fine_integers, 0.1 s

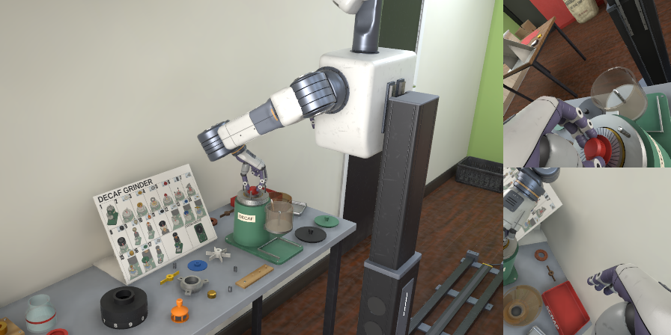R 451 -301 395, 0 0 -100, 87 50 0, 96, tips 15 -12 123, 21 106 124, 4 106 125, -13 107 122, -28 104 102. L 451 -28 218, 0 -1 -100, 85 53 0, 21, tips 18 -28 124, 24 -65 125, 6 -62 125, -10 -42 57, -22 -42 51. Base. Camera -642 1353 961, 58 -73 -36, -77 -63 3
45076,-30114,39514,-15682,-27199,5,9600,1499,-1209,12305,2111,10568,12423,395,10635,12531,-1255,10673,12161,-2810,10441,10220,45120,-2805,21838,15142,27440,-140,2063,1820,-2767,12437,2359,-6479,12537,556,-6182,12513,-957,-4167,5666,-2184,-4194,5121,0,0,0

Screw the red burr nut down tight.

45016,-30019,39593,-15686,-27205,-3,9600,1492,-1200,12307,2113,10562,12425,393,10631,12533,-1256,10666,12164,-2809,10436,10223,45029,-2738,21949,15278,27414,-63,2628,1742,-2409,12441,2353,-6723,12538,556,-6643,12515,-970,-4111,5704,-2127,-4120,5174,4,-1,0
